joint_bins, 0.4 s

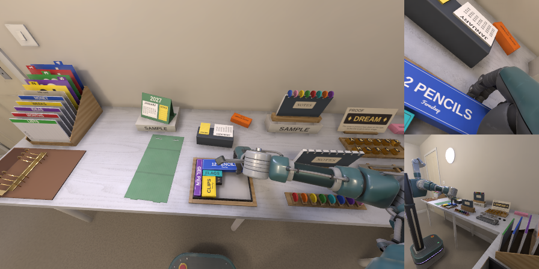R joints 65 55 -93 126 25 -73 85, 470 -129 31, 3 0 -100, 100 -4 3, 46, tips 15 13 125, 23 74 126, 7 75 125, -10 43 56, -22 42 51. Torso joints 635. Base. Camera 131 1 594, 67 4 -74, 6 -100 0

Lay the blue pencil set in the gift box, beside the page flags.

128 128 128 128 128 128 128 135 126 110 130 129 139 130 128 136 129 128 128 128 128 128 128 128 128 128 128
